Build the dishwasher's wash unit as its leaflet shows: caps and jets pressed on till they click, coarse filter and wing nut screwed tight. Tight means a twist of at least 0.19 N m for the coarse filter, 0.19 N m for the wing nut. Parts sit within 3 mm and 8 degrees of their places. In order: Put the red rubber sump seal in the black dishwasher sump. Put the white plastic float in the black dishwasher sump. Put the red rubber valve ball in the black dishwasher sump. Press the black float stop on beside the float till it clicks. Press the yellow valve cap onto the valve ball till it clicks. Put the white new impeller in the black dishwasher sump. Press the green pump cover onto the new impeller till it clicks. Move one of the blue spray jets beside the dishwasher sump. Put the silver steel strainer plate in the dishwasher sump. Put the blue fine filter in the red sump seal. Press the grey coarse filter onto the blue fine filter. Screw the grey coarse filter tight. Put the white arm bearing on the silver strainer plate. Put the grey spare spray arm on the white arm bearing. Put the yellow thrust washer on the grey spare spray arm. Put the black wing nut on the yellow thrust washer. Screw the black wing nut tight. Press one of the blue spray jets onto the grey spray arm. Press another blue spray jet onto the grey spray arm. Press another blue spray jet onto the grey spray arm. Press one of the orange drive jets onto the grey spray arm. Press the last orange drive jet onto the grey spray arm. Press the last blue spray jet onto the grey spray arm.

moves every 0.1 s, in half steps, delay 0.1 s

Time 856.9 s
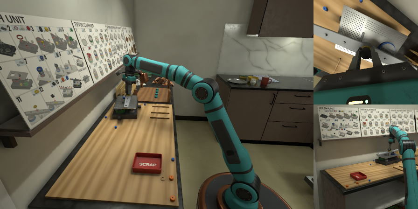C524 R448604525488599492441500581029

R502498500498604500500
R502498500498602500500
R502498500498594500500
R502498500500580500500
R502498500500554500500
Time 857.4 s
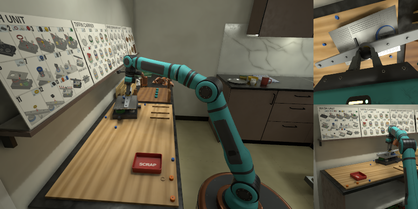C524 R448604526485599502509500600029

hold
hold
hold
hold
hold
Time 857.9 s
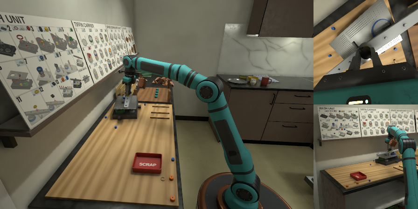C524 R448604526486599505532500595029

R502498498500500500535
hold
hold
R504496497
hold
hold
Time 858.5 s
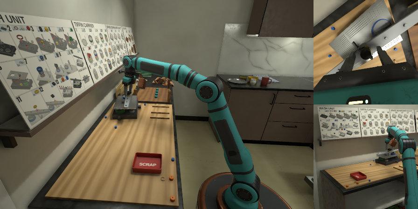C524 R448604526486599505532500595064

R502496498500488500500
R502496498500468500500
R501496496500444500500
R501496496500424500500
R501496496500410500500
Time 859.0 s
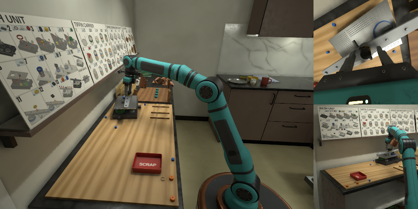C524 R448604526486599503518500598064

R501496496500404500500
R503496495500402500500
R503496495500402502500
R504498497500408500500
R504498497500420500500
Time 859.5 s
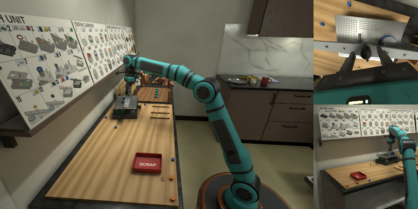C524 R448604525487599493454500589064

R504498497500438500500
R504496497500456500500
R504496497500474500460
R502498498500486500460
R502498498500494500470
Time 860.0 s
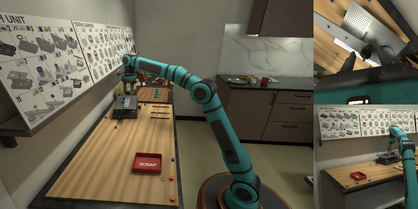C524 R448604525491599489422500563061

R502496498
hold
hold
R502496498500512502500
R502496498500534502500
R502496500500560502500
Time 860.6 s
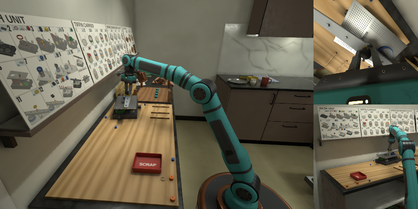C524 R448604525492599488420500560029

R502496500500580500500
R502496500500592500500
R502496500500598500500
R502496500500600500500
R502496500500600500500
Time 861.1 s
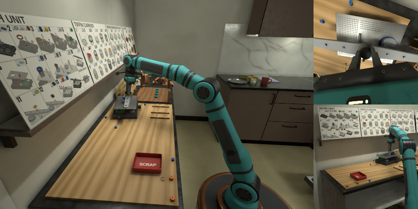C524 R448604525487599494456500590029

R502496500500596500500
R502496500500586500500
R502496500500566500500
R502496500500540500500
hold
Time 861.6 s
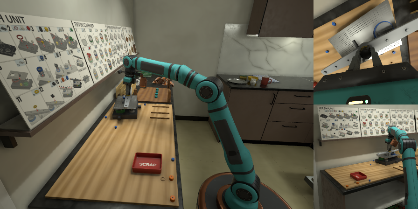C524 R448604526486599504525500597029

hold
hold
hold
R502496498500500500535
hold
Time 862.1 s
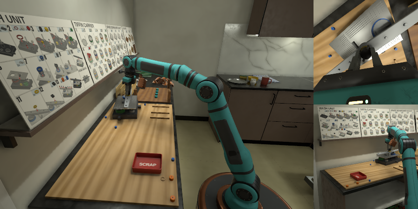C524 R448604526486599505533500594029

hold
hold
R504496497500494500500
R502496498500476500500
R502496498500452500500
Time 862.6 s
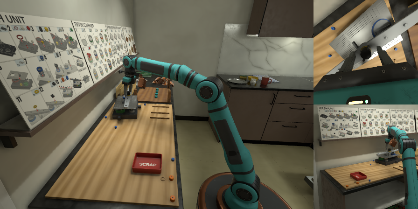C524 R448604526486599504531500595064

R501498496500428500500
R501498496500410500500
R501496494500402502500
R501496496500398502500
R503496495500396502500
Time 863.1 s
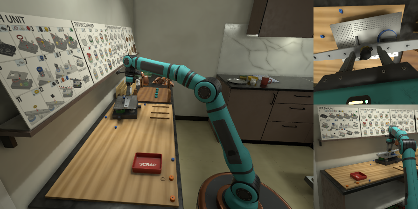C524 R448604525486599496478500597064

R503498495500396500500
R503498495500396500500
R503496495500396500500
R506496497500396500500
R506496497500396500500
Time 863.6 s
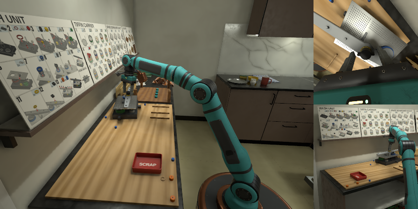C524 R448604525492599488418500557064

R506498497500396500500
R506496497500396500500
R506496499500396500500
R504498499500398500500
R504496499500410502500
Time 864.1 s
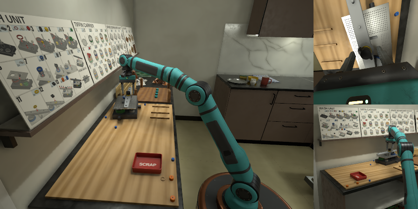C524 R449604525503599485401501487064

R504498499500424500500
R504496499500444500500
R504496499500462500460
R504496497500480500460
R504496497500492500465
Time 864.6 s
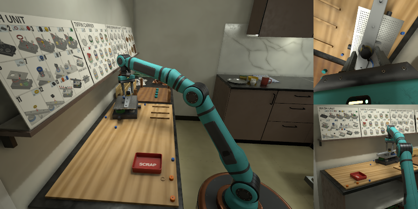C524 R449604525509599488417500444044

hold
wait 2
R502498500500504500500
R502498498500522500500
R502498498500548500500
R502498498500572500500
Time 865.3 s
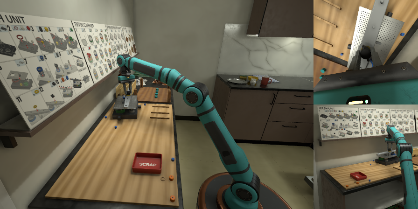C524 R449604525508599488416500445029

R502498498500590500500
R500498498500600500500
R500498498500604500500
R500498500500606500500
R500498500500606500500
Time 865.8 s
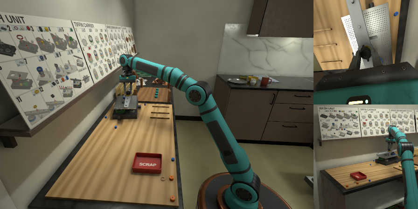C524 R449604525500599485400500502029

R500498500500606500500
R500498500500606498500
R500498500500606498500
R502498500500606500500
R502498500500606500500
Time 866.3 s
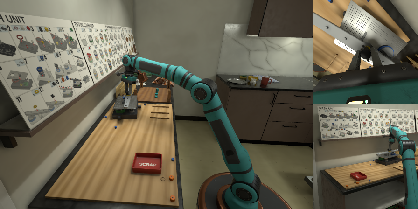C524 R448604525490599489423500564029

R502498502500606500500
R502498502498606500500
R502498502498604500500
R502498500498594500500
R502498500500582500500
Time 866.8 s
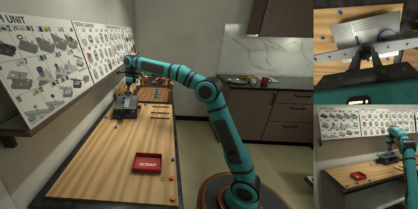C524 R448604525485599499488500599029

R502498500500554500500
R502498500500530500500
hold
hold
hold
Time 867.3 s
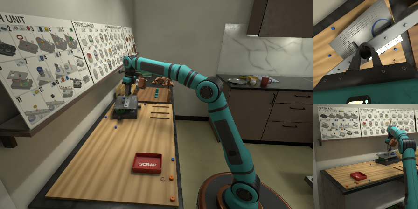C524 R448604526486599505532500595029

hold
R502498500500498500535
hold
hold
hold
hold
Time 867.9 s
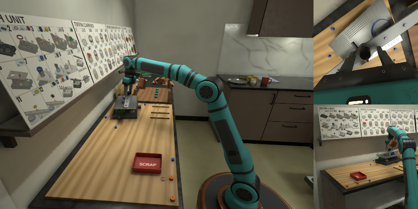C524 R448605526486599505532500595064

hold
R502496498500492500500
R502496498500476500500
R502496498500456500500
R503496495500440500500
R503496495500436500500
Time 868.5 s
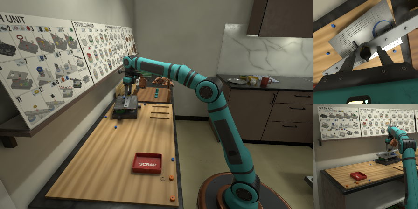C524 R448605526486599503522500598064

R503496495500440500500
R502496498500452500500
R502496498500466500500
R501496496500480502460
R502496498500490502460
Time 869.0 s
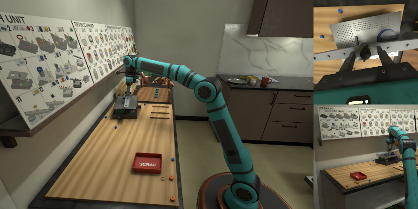C524 R448605526486599497483500599064

R504496497500496500467
R502496498500500500500
hold
hold
R502496500500510500500
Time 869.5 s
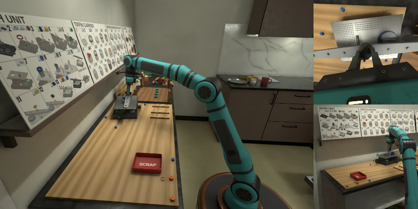C524 R448605525486599497479500598029

R502496500500526500500
R502496500500546500500
R502496500500562500500
R502496500500568500500
R502496500500566500500
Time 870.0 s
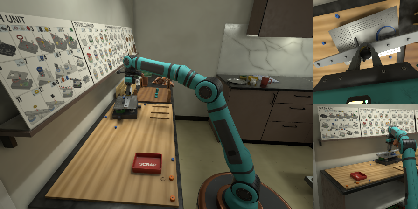C524 R448605526485599500500500600029

R502496500500552500500
hold
hold
hold
hold
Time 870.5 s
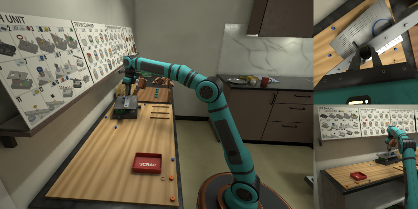C524 R448605526486599504532500595029

hold
R502496500500500500535
hold
hold
hold
R504498497500488500500
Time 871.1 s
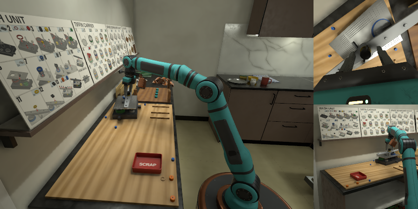C524 R448604526486599504532500595064

R501498496500468500500
R501496496500442500500
R501496496500422500500
R501496496500408502500
R501496496500402502500
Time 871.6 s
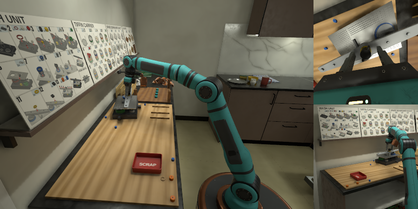C524 R448605526486599500507501600064

R503496493500400502500
R503496495500400500500
R503498495500400500500
R504498497500400500500
R504498497500400500500
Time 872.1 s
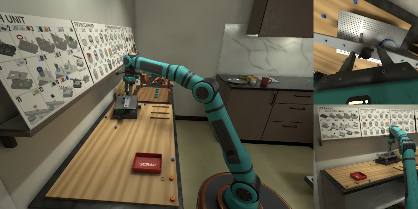C524 R448604525488599492447500585064

R506496497500400502500
R506496497500400502500
R506496497500400502500
R506496497500408500500
R504498499500420500500
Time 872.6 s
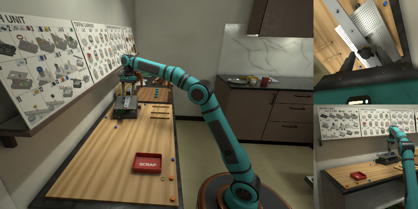C524 R449604525497599485403500522064

R504498499500438500500
R504496497500456500500
R504494497500472500460
R502496498500486500460
R502498498500494500467
